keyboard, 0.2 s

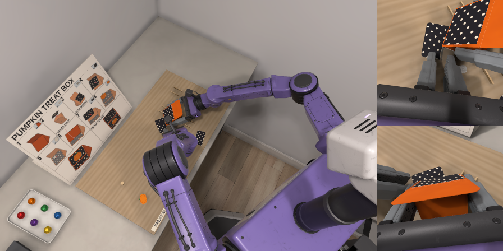R 9 1023 586, -83 55 -14, -21 -7 98, 77. L -4 1039 513, -29 74 60, 91 0 43, 18. Base. Camera 1074, 7 88 46, 100 -8 0

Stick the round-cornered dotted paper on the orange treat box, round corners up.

R> d4 r3 w2 l2 x6 L> a3 f4 w5
